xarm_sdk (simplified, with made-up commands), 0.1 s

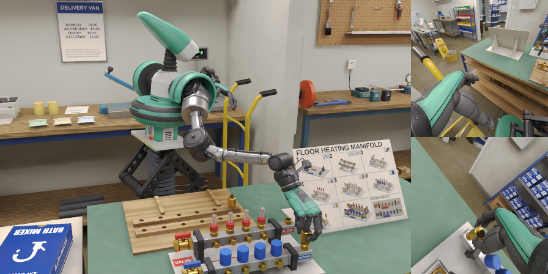R 12 -876 111, -1 0 -100, 9 -100 0, 23, tips 14 29 124, 25 66 125, 6 67 125, -10 40 61, -21 40 55. L 336 22 263, -39 -38 -84, -66 75 -3, 96, tips 15 12 123, 21 -106 124, 4 -106 125, -13 -107 122, -28 -104 102. Base. Camera -765 -1533 724, 51 80 -31, 84 -54 1
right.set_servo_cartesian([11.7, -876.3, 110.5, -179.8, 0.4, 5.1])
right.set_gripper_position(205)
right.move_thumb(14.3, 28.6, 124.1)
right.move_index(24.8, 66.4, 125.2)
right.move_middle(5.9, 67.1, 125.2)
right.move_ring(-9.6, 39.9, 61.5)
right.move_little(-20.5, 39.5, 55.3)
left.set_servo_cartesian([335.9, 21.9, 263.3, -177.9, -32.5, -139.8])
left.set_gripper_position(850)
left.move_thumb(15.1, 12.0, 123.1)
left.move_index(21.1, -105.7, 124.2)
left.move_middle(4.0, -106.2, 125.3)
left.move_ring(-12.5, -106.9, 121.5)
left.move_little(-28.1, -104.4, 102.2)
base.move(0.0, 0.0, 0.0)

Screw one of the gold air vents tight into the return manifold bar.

right.set_servo_cartesian([12.2, -877.6, 110.3, -180.0, 0.2, -19.4])
right.set_gripper_position(76)
right.move_thumb(18.5, 60.8, 110.5)
right.move_index(21.9, 49.6, 119.3)
right.move_middle(5.6, 50.1, 118.2)
right.move_ring(-9.6, 39.9, 58.5)
right.move_little(-20.0, 39.9, 54.2)
left.set_servo_cartesian([335.8, 21.8, 263.3, -177.9, -32.5, -139.8])
